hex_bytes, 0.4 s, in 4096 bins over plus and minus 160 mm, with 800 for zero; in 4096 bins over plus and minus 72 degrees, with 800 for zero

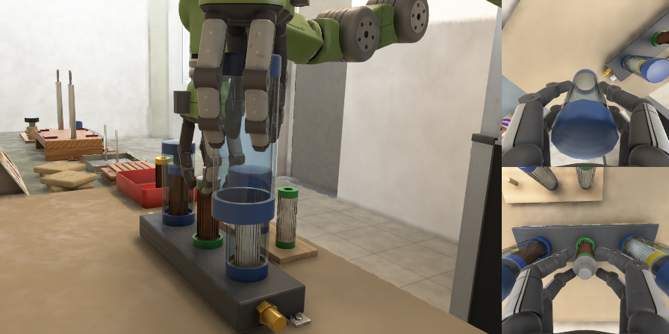R -57 162 645, 1 100 0, 53 0 -85, 30, tips 18 -23 146, 18 23 146, -18 24 146, -18 -23 147. L -3 49 385, 0 100 0, 21 0 98, 36, tips 18 26 145, 18 -26 145, -18 -26 145, -18 26 145. Base. Camera 300, 1 21 98, 100 -3 0

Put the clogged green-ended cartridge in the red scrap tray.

7FF7F8815800800800F388008597F48007987EF8007A47EF8008617EF800800800800800800D63800800800800800800800800800800800800800800800
